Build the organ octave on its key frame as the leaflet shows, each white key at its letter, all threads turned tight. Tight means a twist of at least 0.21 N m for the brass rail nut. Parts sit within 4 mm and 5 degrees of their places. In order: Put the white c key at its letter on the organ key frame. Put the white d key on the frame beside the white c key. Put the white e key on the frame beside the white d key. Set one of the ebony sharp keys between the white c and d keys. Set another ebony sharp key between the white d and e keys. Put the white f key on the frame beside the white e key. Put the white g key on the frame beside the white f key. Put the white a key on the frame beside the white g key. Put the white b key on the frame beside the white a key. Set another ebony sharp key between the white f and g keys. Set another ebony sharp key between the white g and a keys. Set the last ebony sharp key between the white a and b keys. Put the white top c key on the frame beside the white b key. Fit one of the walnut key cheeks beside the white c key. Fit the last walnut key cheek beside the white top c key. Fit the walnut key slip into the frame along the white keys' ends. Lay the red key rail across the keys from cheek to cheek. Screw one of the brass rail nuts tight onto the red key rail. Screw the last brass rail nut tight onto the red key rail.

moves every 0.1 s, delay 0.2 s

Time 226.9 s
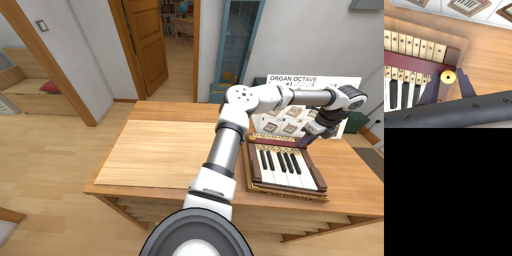C546 R617622342500600501590500544034e528561327

R500500500501442500466
R500500500500462500500
hold
R500500500500498500500
hold
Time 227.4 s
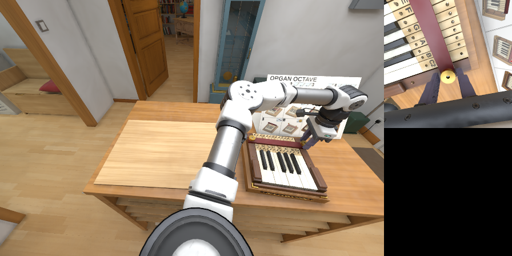C546 R617621342500600501523499597034e528557326

R500500500
R500500500500504500500
R500500500500525500500
R500500500500547500500
R500500500500559500500
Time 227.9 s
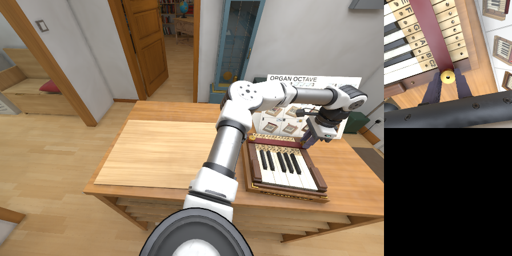C546 R617621342500600500528499596026e528557326

R500500500500561500500
R500500500500562500500
R500500500500562500500
R500500500500562500500
R500500500500562500500
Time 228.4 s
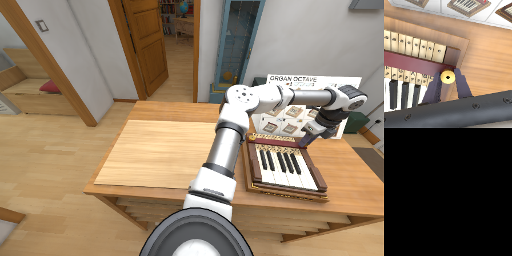C546 R617622342500600501594499533026e528560327

R500500500500561500500
R500500500500561500500
R500500500500562501500
R500500500500562501500
R500500500500562500500
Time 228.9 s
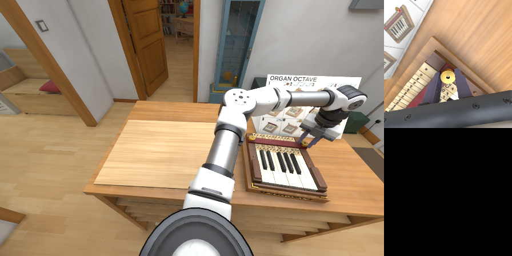C546 R617622342501600501564500423026e527564328

R500500500500562500500
R500500500500562500500
R500500500500561500500
R500500500501561500500
R500500500501562500500
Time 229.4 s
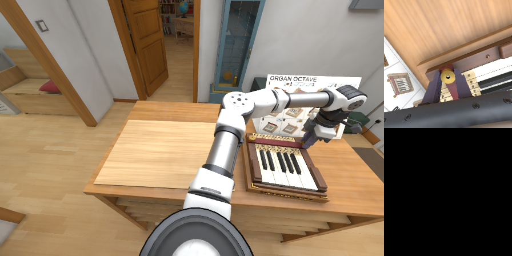C546 R617622341501600500459501409026e527566328

R500500500500562500500
R500500500500562500500
R500500500500562500500
R500500500501562501500
R500500500501561501500
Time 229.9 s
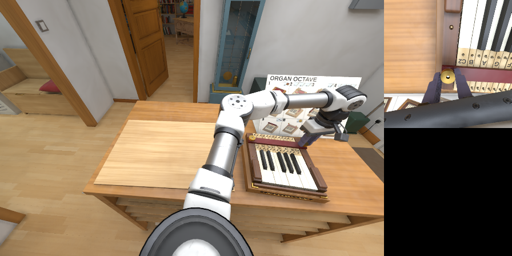C546 R617622341501600500400501495026e527568329

R500500500500561501500
R500500500500562501500
R500500500500558501500
R500500500500537500500
R500500500500515500500
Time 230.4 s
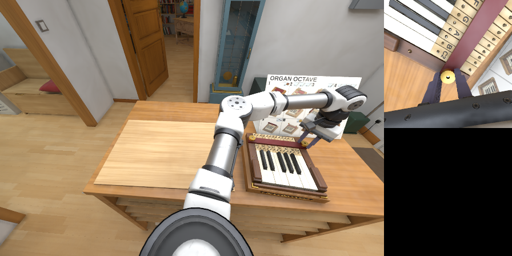C546 R617622341501600501451500587026e527570329

hold
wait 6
R500500500500500500510
R500500500501500500509
hold
hold
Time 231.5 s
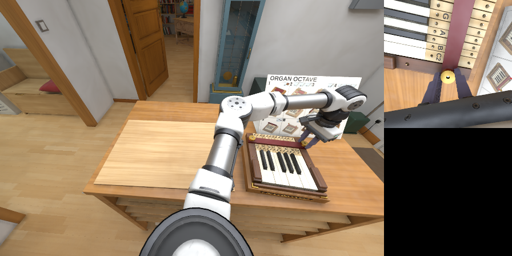C546 R617622341500600500472500596026e527570329

R500500500500487500500
R500500499499463500500
R500500499499445500500
R500500500500439500500
R500500501500439500500
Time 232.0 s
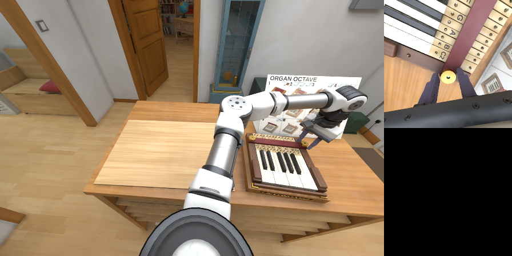C546 R617622341500600500441500581035e527570329

R500500500500439499500
R500500500500438499500
R500500500500438500500e500501500
R500500500500438500500
R500500500500438500500
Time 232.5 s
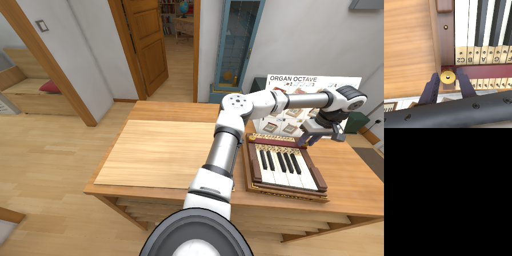C546 R617622341501600501401501484035e527568329

R500500500500438499500
R500500500500439499500
R500500500500439500500
R500500500500438500500
R501500500500438500500
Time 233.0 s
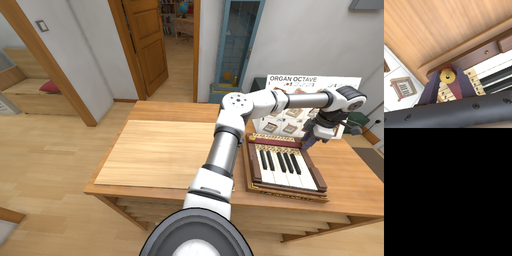C546 R617622341501600501470501405035e527567329

R500500500500438500500
R500500500500439499500
R500500500500439499500
R499500500500438500500
R500500500500438500500
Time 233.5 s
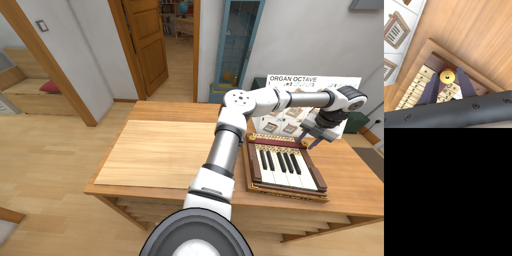C546 R617622341501600501572500431035e527564328

R500500500500438500500
R500500500500439500500
R500500500500439500500
R500500500500438500500
R500500500500438500500
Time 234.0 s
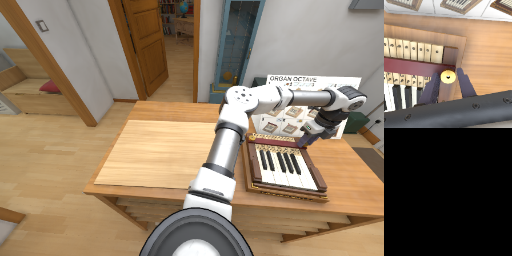C546 R617622341500600501594500533035e527561327

R500499500500438500500
R500500500500452500465
R500500500500475500500
hold
hold
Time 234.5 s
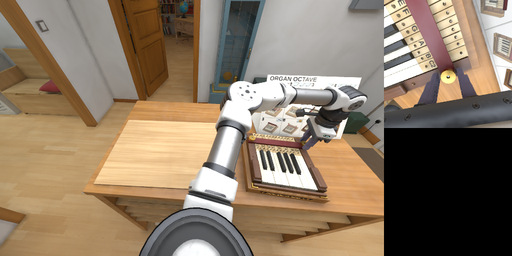C546 R617622341500600500525499597035e528557326

hold
hold
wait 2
R500500500500513500500
R500500500500537500500
R500500500500555500500
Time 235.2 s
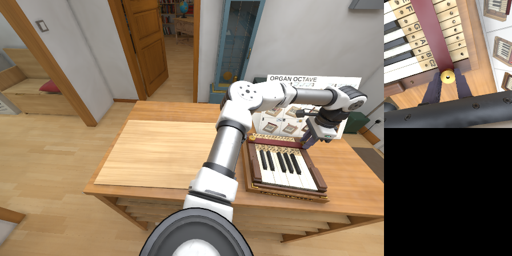C546 R617622341500600501523499597026e528557326

R500500500500561500500
R500500500500561500500
R500500500500561500500
R500500500500562500500
R500500500500562501500
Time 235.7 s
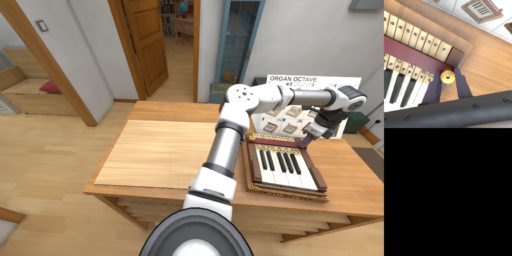C546 R617622342501600501585499553026e527560327

R500500500500562501500
R500500500500562501500
R500500500500562500500
R500500500500561500500
R500500500500561500500
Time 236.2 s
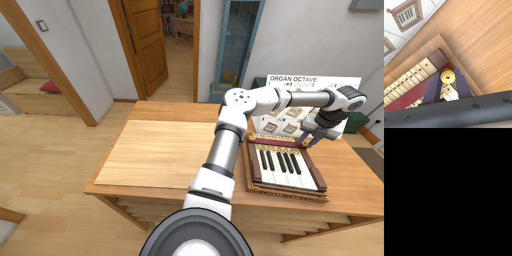C546 R617622342501600501579500439026e527564328

R500500500500562500500
R500500500500562501500
R500500500501562501500
R500500500500562500500
R500500500500562500500
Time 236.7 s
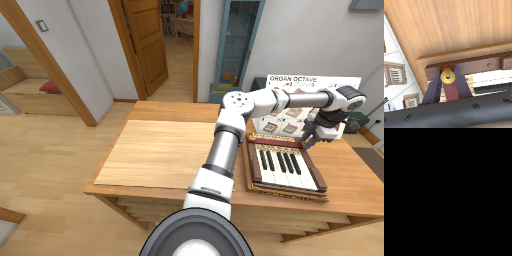C546 R617622341500600500481500402026e527566328

R500500500500561500500
R500500500500561500500
R500500500500562500500
R500500500500562500500
R500499500500562500500
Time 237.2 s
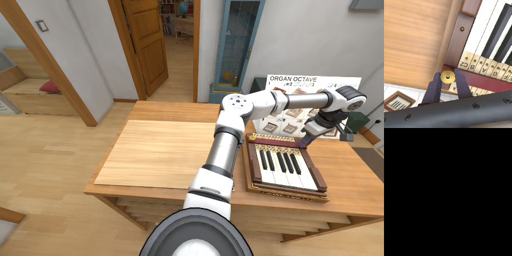C546 R617622342500600501404501473026e527568329

R500499500500562501500
R500499500501562501500
R500499500501561500500
R500499500500548500500
R500499500500525501500
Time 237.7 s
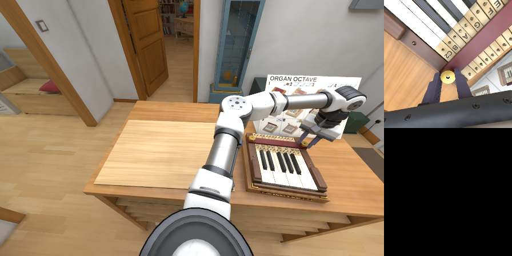C546 R617622341501600501433500575026e527570329

hold
hold
hold
hold
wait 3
R500498500501500500510
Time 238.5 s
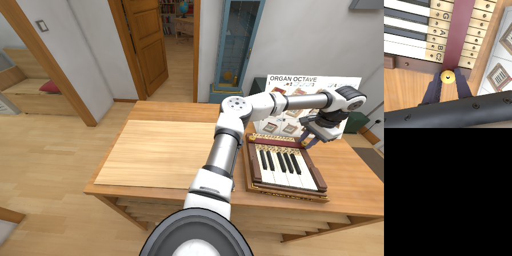C546 R617622341500600500471500596026e527570329

R500498500501500500509
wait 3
R500500500500500500500
R500501500500487500500
R500501500500463500500
R500500500500446500500
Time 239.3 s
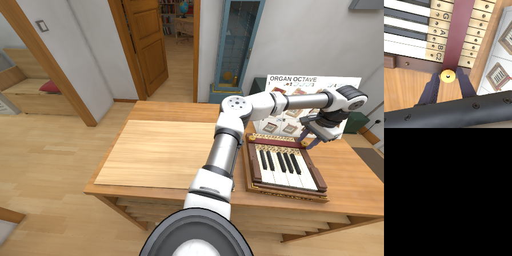C546 R617622342500600501471499596035e527570329

R500500500500440499500
R500500500500438499500e499500500
R499501500500438500500
R500500499499438500500
R500499500500438499500
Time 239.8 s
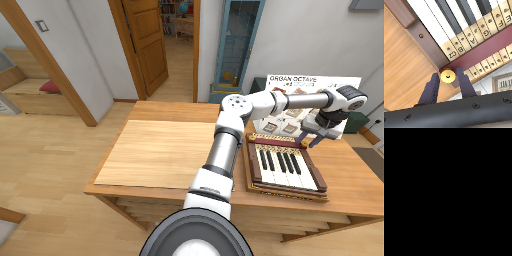C546 R617621342501600501408500538035e527569329

R500500500500439499500
R500500500500439500500
R500500500500438500500
R500500500500438500500
R500500500500438499500
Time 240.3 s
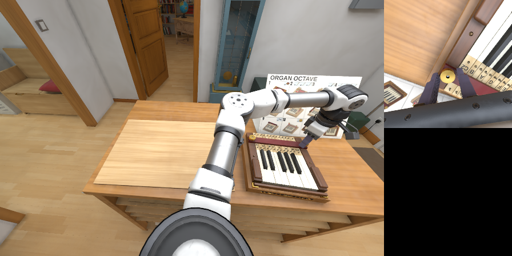C546 R617621341500600501424501435035e527566329

R500500500500439499500
R500500500500439500500
R500500500500438500500
R500500500500438500500e500498500
R499500500500438499500
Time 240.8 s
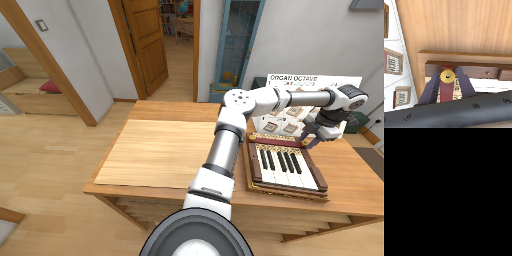C546 R617621341500600501525501403035e527564328

R500500500500438499500
R500501500500439500500
R501500500500439500500
R500500500500438500500
R500500500500438500500
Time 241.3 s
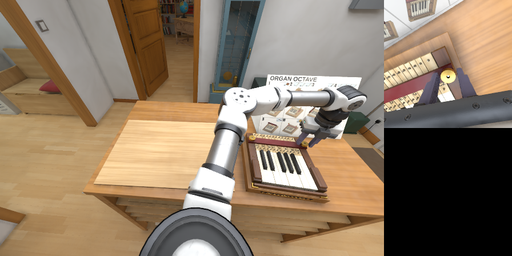C546 R617622341501600501598500479035e527562328

R500500500500439500500
R500500500500439500500
R500500500500438500500
R500500500500451500465
R500499500500475500500
